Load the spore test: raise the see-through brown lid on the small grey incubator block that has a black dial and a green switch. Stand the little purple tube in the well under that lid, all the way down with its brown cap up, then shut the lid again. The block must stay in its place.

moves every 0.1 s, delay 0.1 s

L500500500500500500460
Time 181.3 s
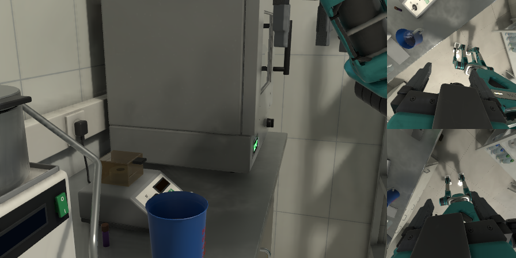C515 R595514478500600500589500546094e660473510 L548508433500600500589500547094e532475364

L495504502501498501460
L486510504503496503460
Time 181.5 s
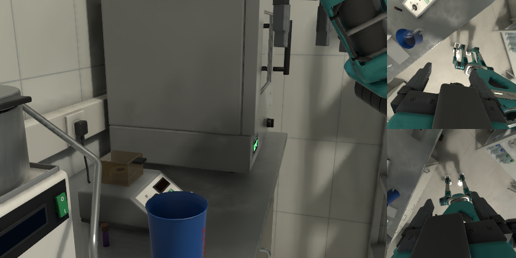C515 R595514478500600500589500546094e660473510 L547509433500600500588500547094e532475364

L476518506505493505460
L467525508506491507464
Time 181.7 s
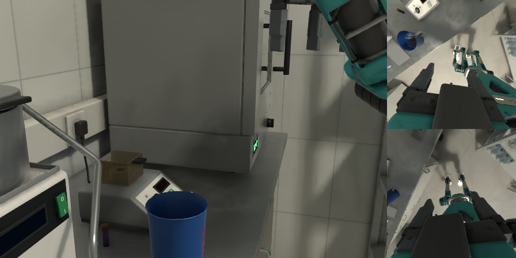C515 R595514478500600500589500546094e660473510 L543512434497600503586501550078e531477364

L462528511507489509500
L460529511507488510500
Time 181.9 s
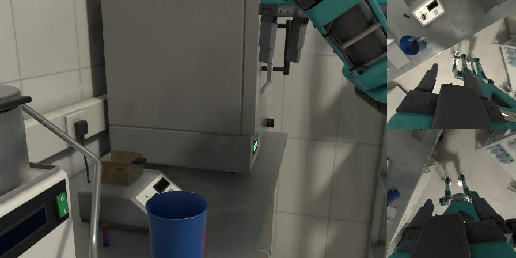C515 R595514478500600500589500546094e660473510 L536518436491599507582504557060e528481363

L460529510507488510500e489521496
L460529510507489509500e490521496
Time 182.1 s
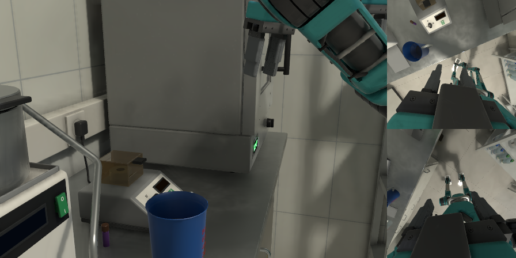C515 R595514478500600500589500546094e660473510 L527524439483598511576506565047e525486362

L460529510508489509500e491520498
L460529511508488510500
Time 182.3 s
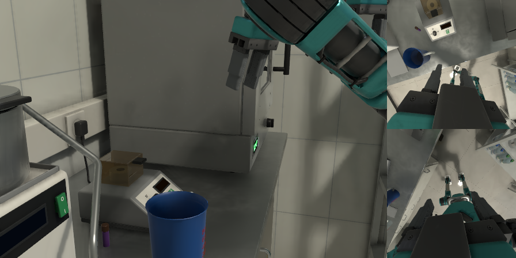C515 R595514478500600500589500546094e660473510 L518531441476596515570507571047e522491361

L460529510507488510500
L460529510507488510500
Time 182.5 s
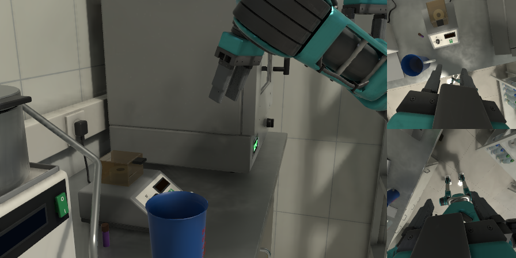C515 R595514478500600500589500546094e660473510 L509537443467593518563507578047e520495361

L460529510508488510500
L460530509508488510500
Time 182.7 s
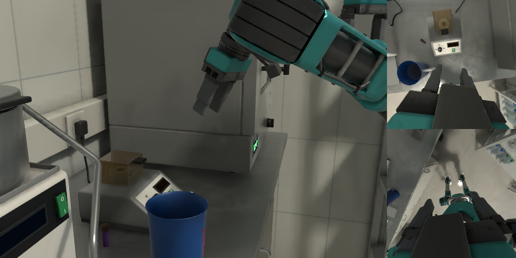C515 R595514478500600500589500546094e660473510 L501544446459589520555507583047e519497361

L460530509508488510500
L461529509508489509500
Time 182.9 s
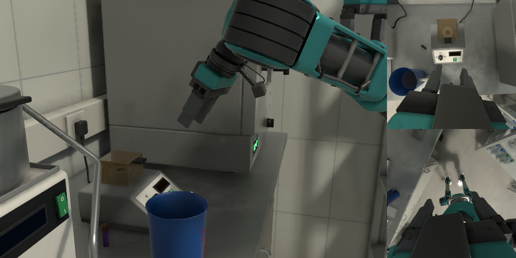C515 R595514478500600500589500546094e660473510 L492550448451585521547505588047e517499362

L462530509507489509500
L463530508507489509500
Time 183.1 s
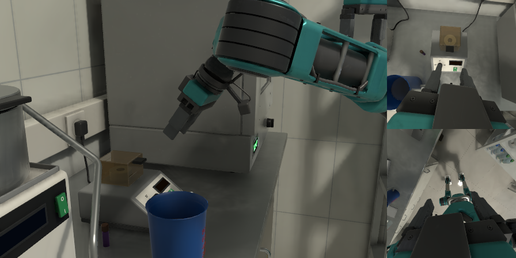C515 R595514478500600500589500546094e660473510 L483557450444580521539503592047e515502365

L470526506505492507500
L480518505502496503500
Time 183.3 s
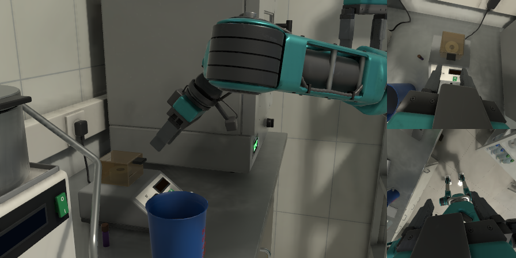C515 R595514478500600500589500546094e660473510 L476563452438576521532501595047e512508367

L489510503
L495504501
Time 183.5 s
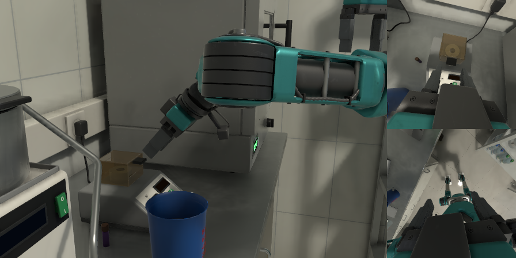C515 R595514478500600500589500546094e660473510 L472567453436575520530500595047e510513369

hold
hold
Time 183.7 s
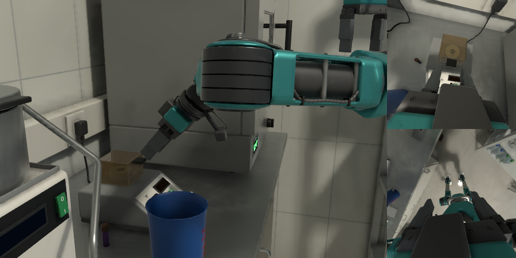C515 R595514478500600500589500546094e660473510 L472567453436575520530500595047e509514370

hold
L496504501
L492509502
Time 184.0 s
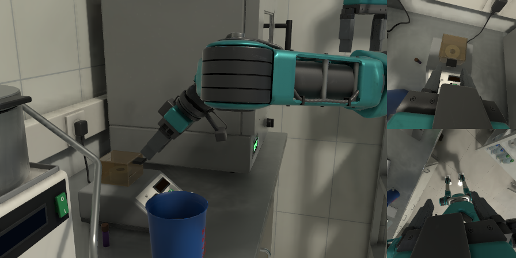C515 R595514478500600500589500546094e660473510 L471567453436574520530500595047e509514370

L488513503
L487514503
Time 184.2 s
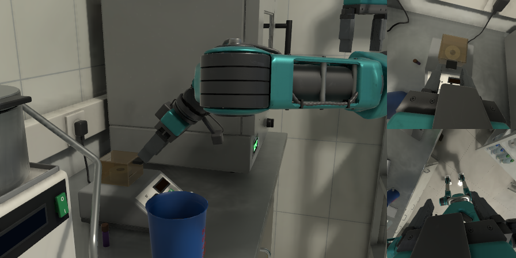C515 R595514478500600500589500546094e660473510 L469570454436575520530500595047e509516370

L490511503
L493508502
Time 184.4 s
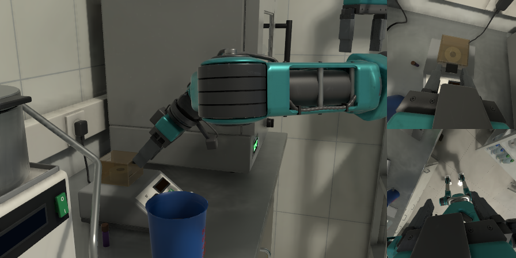C515 R595514478500600500589500546094e660473510 L466573454436575520530500595047e508519371

L496504501
hold
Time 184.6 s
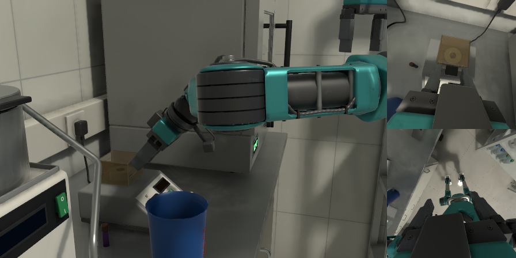C515 R595514478500600500589500546094e660473510 L465574455436575520530500595046e508521372

hold
L500501501500500500460
L500501501500500500460
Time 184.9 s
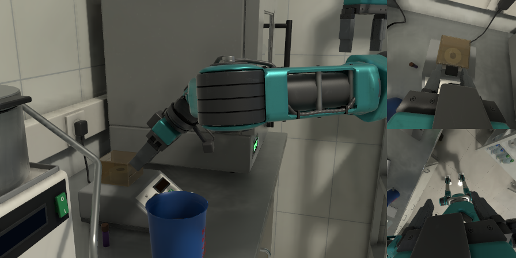C515 R595514478500600500589500546094e660473510 L465574455436574520530500595046e508521372

L500501500500500500460
L500501500500500500463
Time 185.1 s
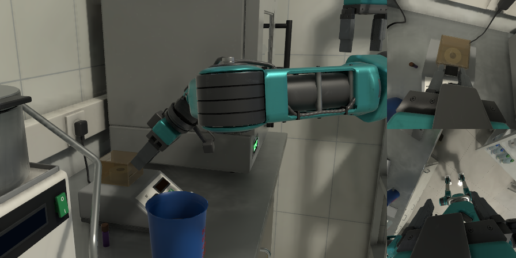C515 R595514478500600500589500546094e660473510 L465574455436574520530500595032e508522372

hold
hold
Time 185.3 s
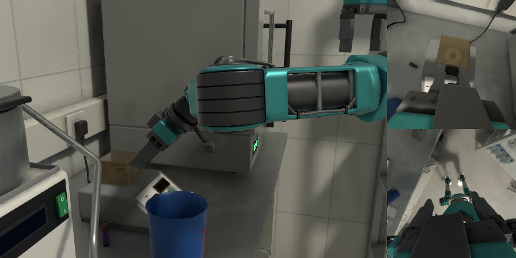C515 R595514478500600500589500546094e660473510 L465574455436574520530500595029e508522372

L500500500
L500499500500500498500
L500498500499500496500
L499496500498500492500
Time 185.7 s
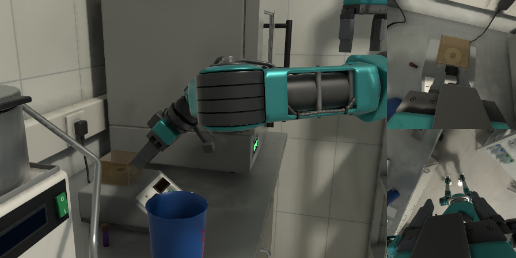C515 R595514478500600500589500546094e660473510 L465574455436575520530500595029e508522372

L499494500497500489500
L499495501498500492500
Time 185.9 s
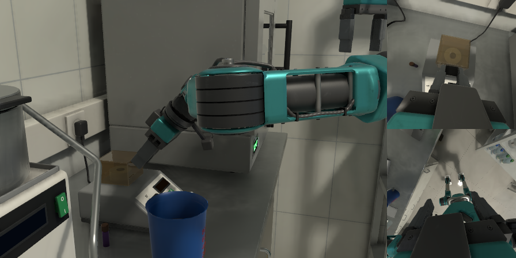C515 R595514478500600500589500546094e660473510 L464573455442579518530500595029e507524373

L498495501499500496500
L498495501
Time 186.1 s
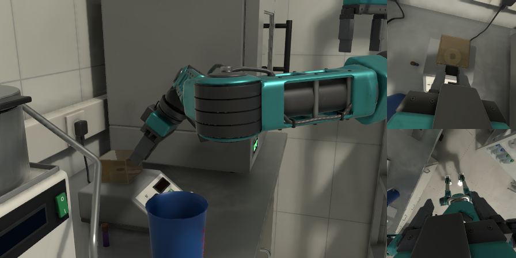C515 R595514478500600500589500546094e660473510 L464572455444581517530500595029e507525373

L497495501500500499500
hold
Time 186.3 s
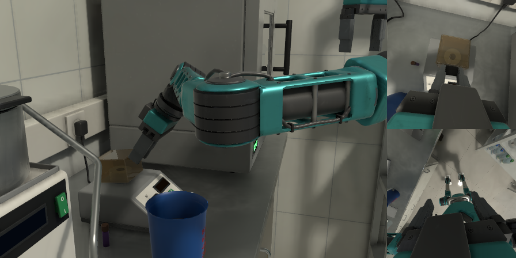C515 R595514478500600500589500546094e660473510 L464571455447583516530500595029e507527374

hold
hold
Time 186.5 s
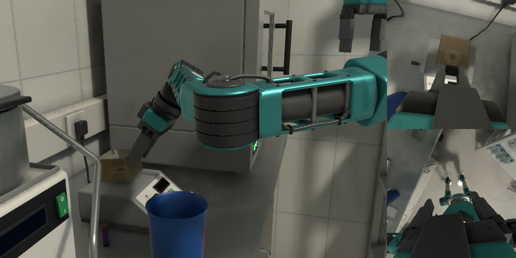C515 R595514478500600500589500546094e660473510 L463571455448584516530500595029e507528374

L493491502501500501500
L487485504500500500500
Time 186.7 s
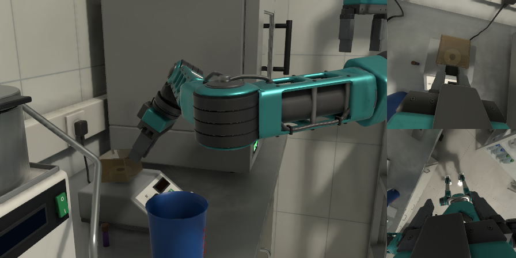C515 R595514478500600500589500546094e660473510 L463571455448584516530500595029e507528374

L477479507500500499500
L470478509499500498500
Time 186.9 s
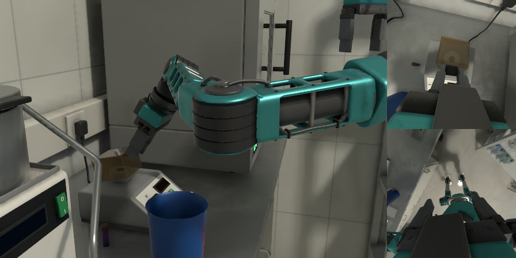C515 R595514478500600500589500546094e660473510 L461568456450585516530500595030e506531377

L464481511499500497500
L461486512499500496500
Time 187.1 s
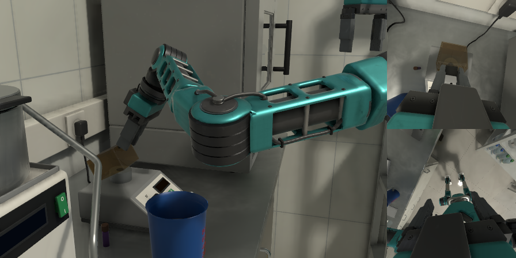C515 R595514478500600500589500546094e660473510 L455563458453587515530500595030e505537383

L459494512499500496500
L459500513499500497500
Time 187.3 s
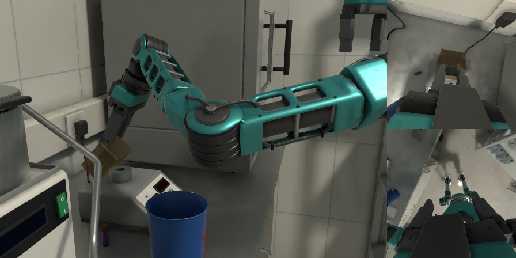C515 R595514478500600500589500546094e660473510 L445559461458590513530500595030e503539399

L463507512499501497500
L468510510499500497500
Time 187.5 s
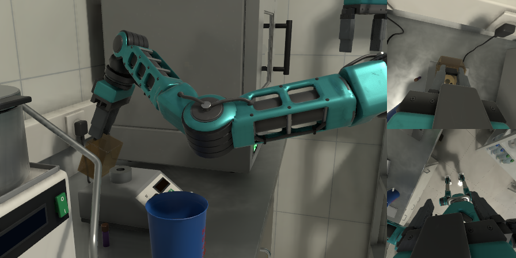C515 R595514478500600500589500546094e660473510 L439559463460591512530500595030e503539404

L477510507
L486507505500500500500
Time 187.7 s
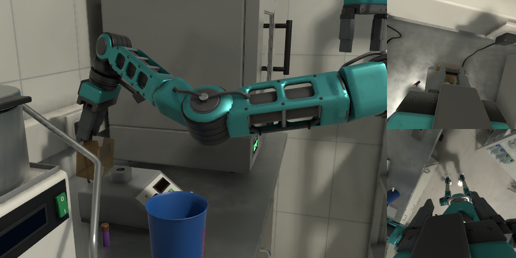C515 R595514478500600500589500546094e660473510 L432561465464593511530500595030e503536413

L493504503
hold
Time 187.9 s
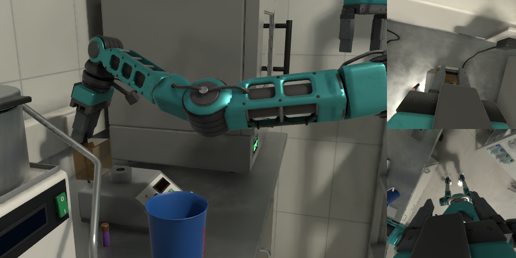C515 R595514478500600500589500546094e660473510 L429563466466593511530500595030e503534417

hold
hold
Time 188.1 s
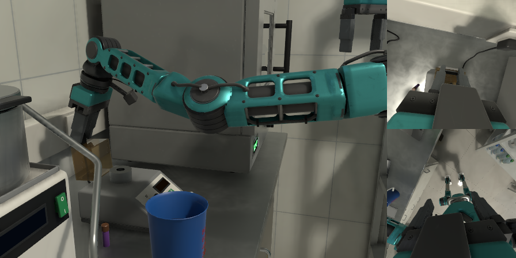C515 R595514478500600500589500546094e660473510 L429563466466593511530500595029e503533418

L500500500500500500500
hold
L500500500
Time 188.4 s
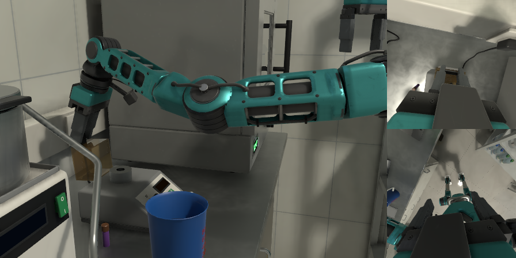C515 R595514478500600500589500546094e660473510 L429563466466594511530500595029e503533418

hold
L500500500500500500510
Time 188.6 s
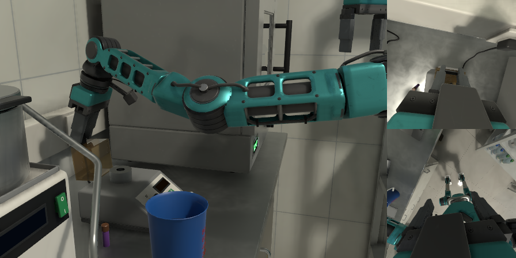C515 R595514478500600500589500546094e660473510 L429563466466593511530500595029e503533418

L500500500500500500507
hold
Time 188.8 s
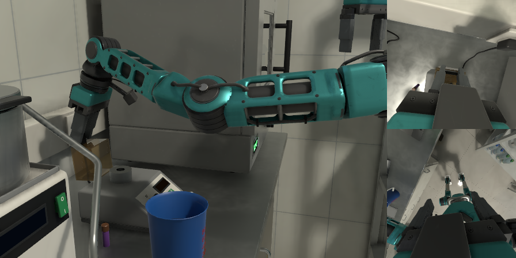C515 R595514478500600500589500546094e660473510 L428563466466593511530500595035e503533418

hold
L501498499500500501508
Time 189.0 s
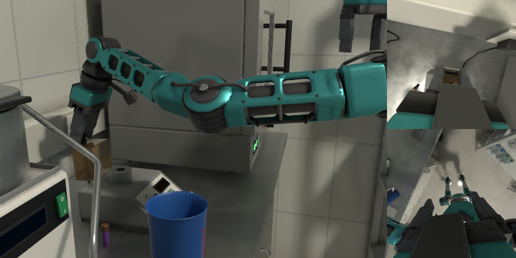C515 R595514478500600500589500546094e660473510 L429563466466593511530500595036e503533418

L505491497501500502500
L511486489501499501500
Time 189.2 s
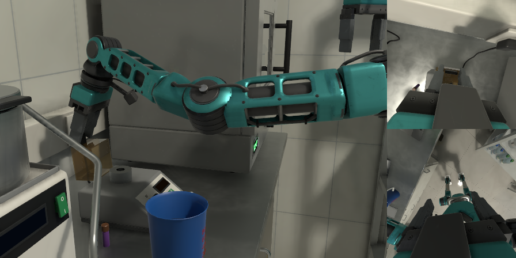C515 R595514478500600500589500546094e660473510 L429562466465593511530500595042e503533417

L519488475500496498500
L525497464499494495490
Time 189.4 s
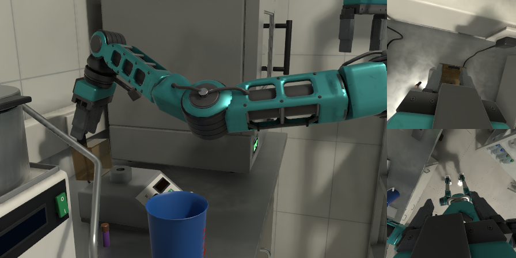C515 R595514478500600500589500546094e660473510 L432559463465593511529500596044e503534413

L526509459499494494500
L524518458499494494500
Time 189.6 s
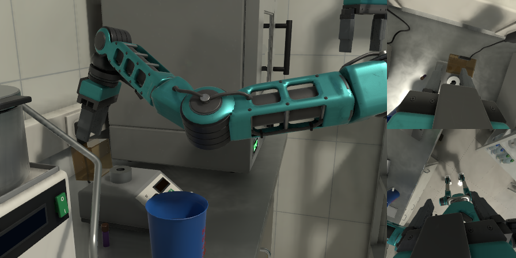C515 R595514478500600500589500546094e660473510 L438559454468594508524500597044e502536403

L522523458499493494500e508496449
L521527459499493494500e511481447
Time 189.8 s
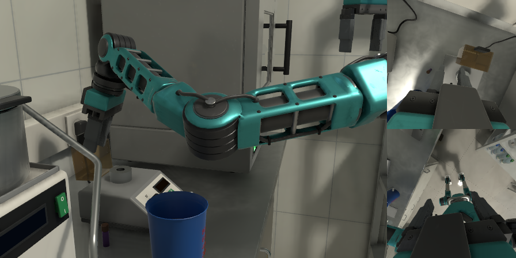C515 R595514478500600500589500546094e660473510 L443564445471595506519500598034e503536392

L519530462499493494500e512459451
L517532465499493494500e512445465
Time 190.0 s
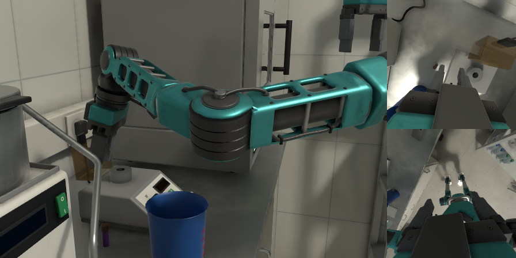C515 R595514478500600500589500546094e660473510 L447570436474597504514500599034e505533380

L515534468500493494500e510452480
L510533474500494494500e507471491
